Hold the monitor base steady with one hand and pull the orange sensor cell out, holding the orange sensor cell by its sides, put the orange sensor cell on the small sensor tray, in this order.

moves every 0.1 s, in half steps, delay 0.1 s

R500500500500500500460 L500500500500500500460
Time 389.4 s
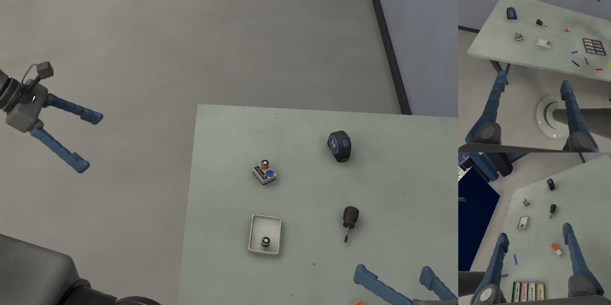C550 R583703356472554579595527515124e544695250 L441702426575566496498496400124e313679410

R495504514500498500460 L512504503500498500460
R487508537502492498460 L533512507500496498460
R474516571502486496460 L561524512502492496460
R465524598503482492460 L586534520502488496469
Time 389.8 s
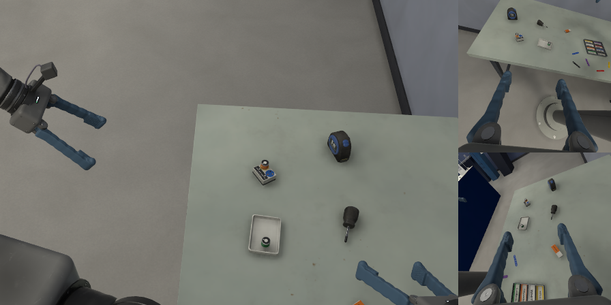C550 R582704361469554579595527519084e546695253 L445704427575566497500496400084e316681412

R457528617505478491460 L605540522503484494500
R453532625505476491460 L613542524503484494500
R452534629505476491466 L613546526503482494500
R450536629505476489500 L613546526503482494500
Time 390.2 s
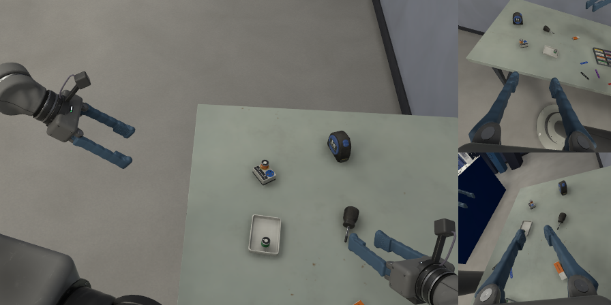C550 R573710384461554574592521533032e554692264 L465711431577563506509498400072e331688417

R448536627507476489500 L613548526503482494500
R447538625507476489500e543478596 L613548526503484492500
R451540623507476491500e534492605 L611548528503484492500
R453540619505478491500e523514612 L607548526503484494500
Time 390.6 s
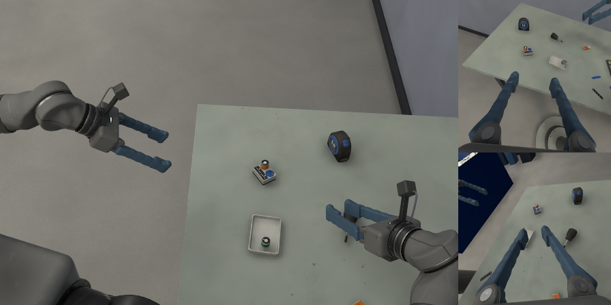C550 R565716402454554570588516546032e562688280 L481718435579560512517498401072e348696418

R453540617505478491500 L605546526505482493500
R449544617505478491500 L605548526505482493500
R445548620507476489500 L605552528505482493500
R441550622507476489500 L605556530503482494500
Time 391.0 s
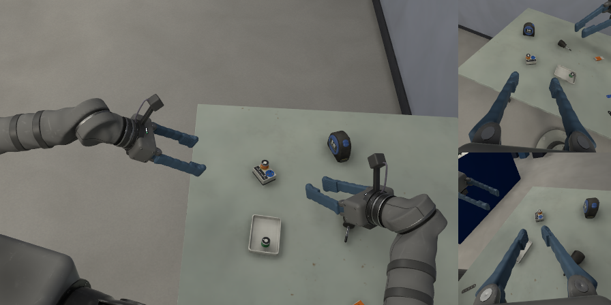C550 R557723421447554565581511557032e563694300 L499726439579558521526500403072e365702416

R437552620507476489500 L605558530503482494500
R437554618505476489500 L605560530503482492500
R438556610505478489500 L601558531503484492500
R441556598503478492500 L591556528503484494500
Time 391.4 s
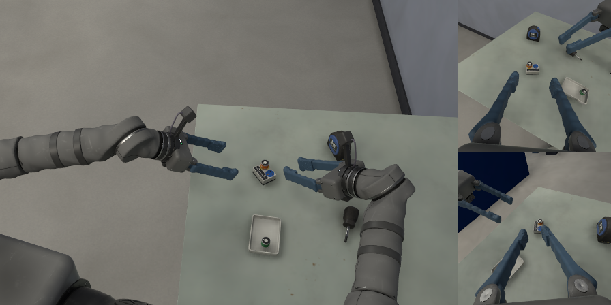C550 R547732440441555559573504569032e557700323 L516736444579554529534499406072e383708410

R449550581503482492500 L575548525504486496500
R460540562503486494500 L558538519504488496500e565506470
R474528541 L538526517e543496484
R486516521502496496500 L521514510e522494496
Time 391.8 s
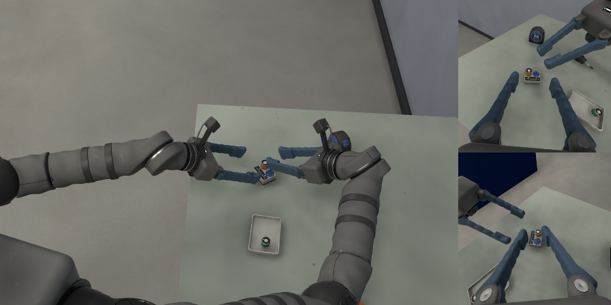C550 R540739452437556554566501575032e551700338 L527743448578552534540500408072e395710405

R495508509
hold
hold
hold
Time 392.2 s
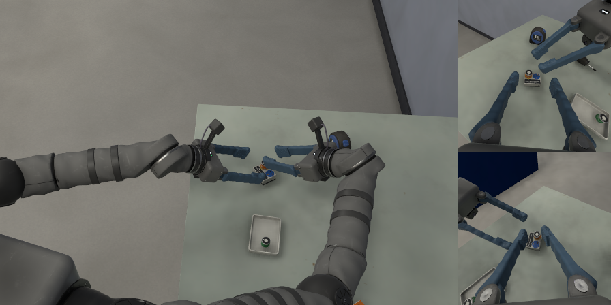C550 R539740453438557554565500576032e550700339 L528744448578551535541500409072e396709404

R498504502 L515518509
R495508507 L530534515
R489518511 L540550520
R486524517 L540554518
R484532520 L529548513
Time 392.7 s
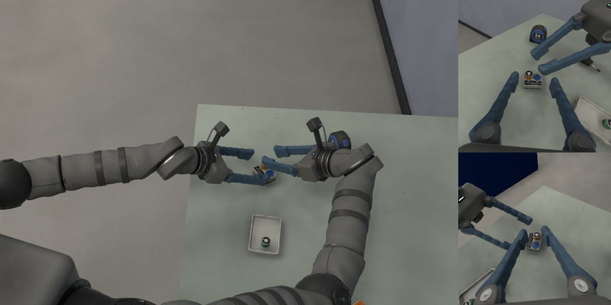C550 R538742454438557554565500576032e549701341 L533749451578552535541500409072e404708401

R484534520 L519538508500500500487
R483536516 L509522505
R487532513 L502510504500500500460
R489528509 L502502500500500500460
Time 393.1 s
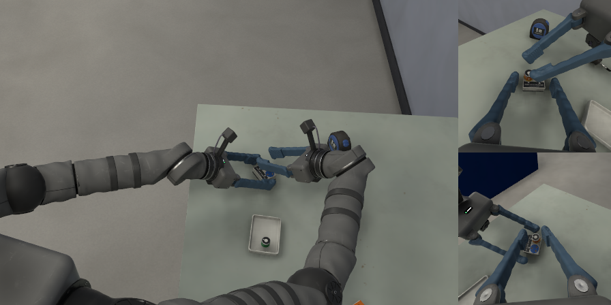C550 R535747457438556554565500576032e546703344 L536755452578552535541500409072e408707399

R495520507 L500500500500500500460
L500500500500500500460
L500500500500500500490
L500500500500500500490
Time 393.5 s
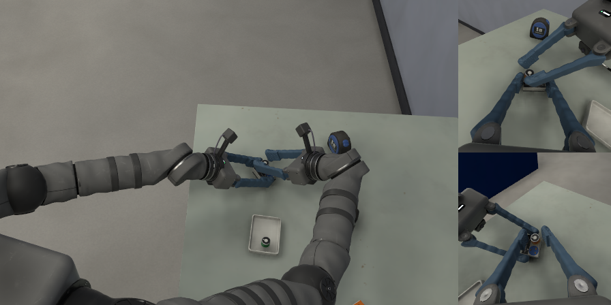C550 R534750458438557554565500576032e545703345 L536755452578551535541500409050e408707399

L500500500500500500490
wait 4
R500502498500500500493 L500504500
R500502498500500500480 L500508500
hold
hold
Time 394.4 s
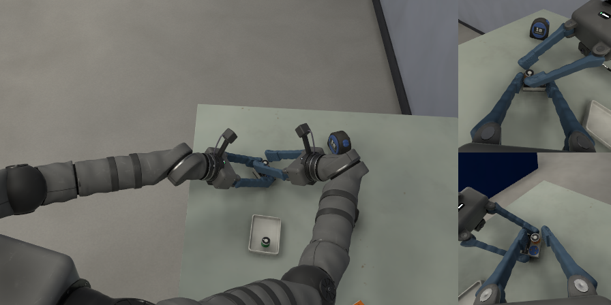C550 R534751458438557554565500576021e545703345 L536755452579551535541500409050e409707399

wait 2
R500498500
R500492500
R500486500500500500504
R500480500
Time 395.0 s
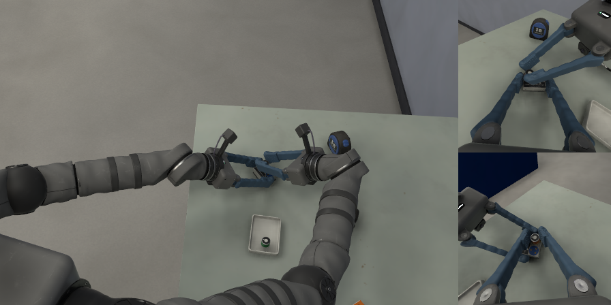C550 R534750458438557554565499576019e545703345 L536755452579551535540500408050e408707399

R500470500
R500466500
R500470500 L500504500
R500472500 L498502500
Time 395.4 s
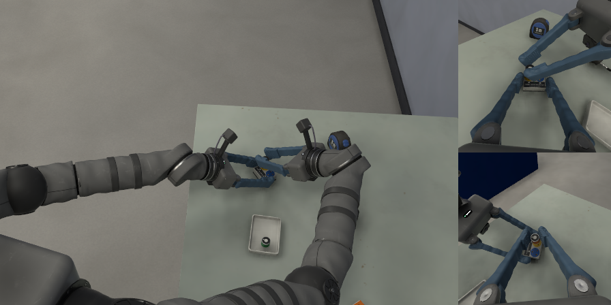C550 R534745458438557554565500576019e547702344 L536755452579551535541500409050e409707399

R500480500 L498500500
hold
R500496500
hold
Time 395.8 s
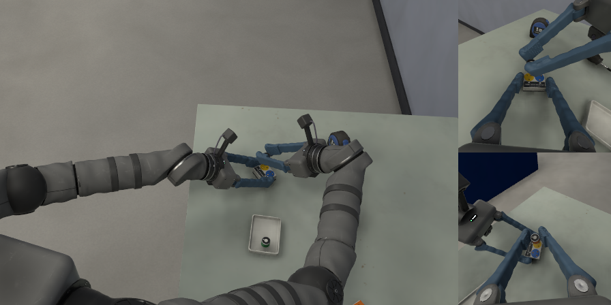C550 R534743458438557554565500576019e547701344 L536755452578551535541500409050e408707399

hold
L500500500500500500522
hold
hold
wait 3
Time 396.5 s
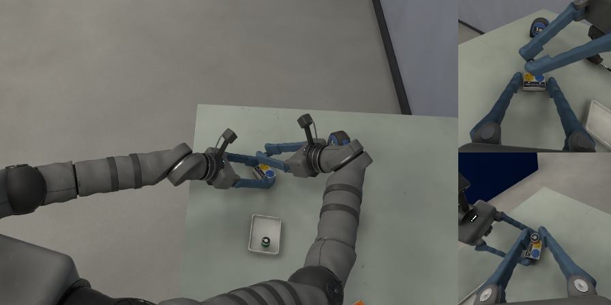C550 R534743458438557554565500576019e547701344 L536755452578551535541500409072e408707399

L498494498500504500500
L489482495500510500500
L479466490500520500500
L468450483500530500500
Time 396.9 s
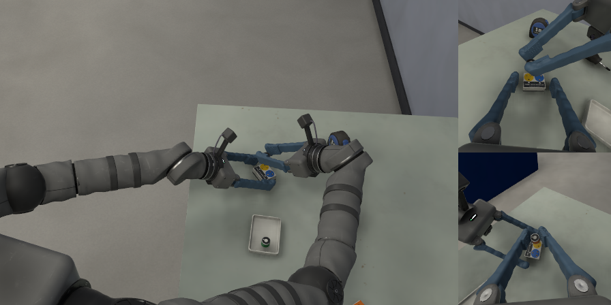C550 R534743458438557554565500576019e547701344 L535754452579551533538500408072e405706402

R501496492500506500500e502514482 L460440478500538500500
R502490474500514500500 L453436472500542500500
R501484448500524500500 L451442470500542500500
R503482419500534502500 L451450470500538500500
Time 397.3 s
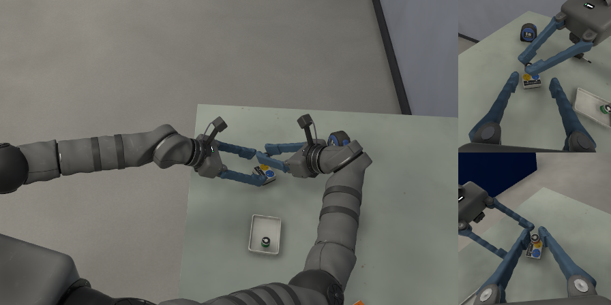C550 R534742454442557558570500571019e549704336 L528743448585551514516501401072e394700412

R501486400500540502500 L455462474498534500500
R500492390500544502500e524526325 L462472477498526500500
R498498388502546502500e512514328 L472482484498518500500
R498504388502546502500e503506337
